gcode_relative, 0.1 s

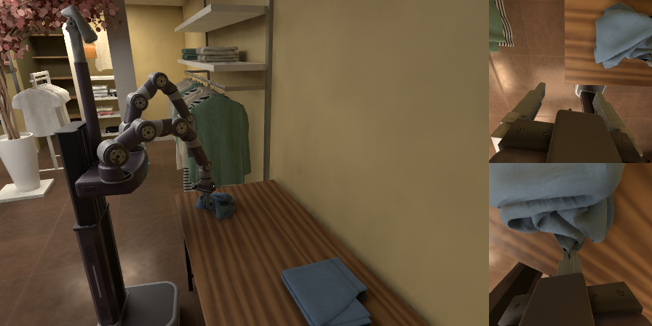R 441 45 94, 0 0 -100, 82 -58 0, 3. L 362 350 289, 0 0 -100, 0 -100 0, 94. Base. Camera 414 -1397 877, 15 92 -36, 99 -17 -1

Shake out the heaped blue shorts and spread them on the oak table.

T1 G91 G1 X1.3 Y-2.7 Z12.0 A0.0 B0.0 C0.0 S2.1
